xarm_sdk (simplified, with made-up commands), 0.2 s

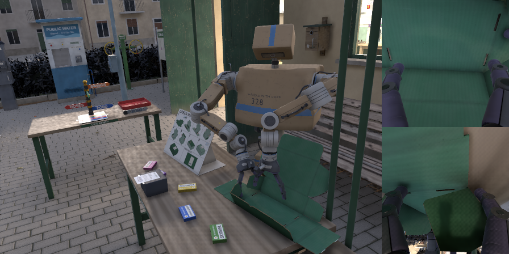R 393 34 58, 33 47 -82, -81 58 0, 106, tips 0 -67 148, 0 55 151. L 452 130 121, 0 0 -100, -27 -96 0, 126, tips 0 74 146, 0 -73 147. Base. Camera 1495 507 800, -76 -56 -33, -56 82 -8
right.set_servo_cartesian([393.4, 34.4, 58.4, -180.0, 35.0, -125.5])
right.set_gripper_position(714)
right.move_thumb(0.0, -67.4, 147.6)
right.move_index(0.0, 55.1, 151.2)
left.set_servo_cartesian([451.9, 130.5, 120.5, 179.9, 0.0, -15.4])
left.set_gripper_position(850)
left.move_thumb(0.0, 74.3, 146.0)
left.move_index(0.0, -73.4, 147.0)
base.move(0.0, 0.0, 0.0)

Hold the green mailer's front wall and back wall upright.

right.set_servo_cartesian([393.4, 33.9, 57.0, -179.9, 35.0, -125.5])
right.set_gripper_position(725)
right.move_thumb(0.0, -66.7, 148.9)
right.move_index(0.0, 56.1, 149.2)
left.set_servo_cartesian([452.1, 130.9, 142.1, 179.9, 0.1, -15.4])
left.move_thumb(0.0, 74.5, 145.9)
left.move_index(0.0, -74.2, 146.8)
base.move(-0.2, 0.0, 0.0)
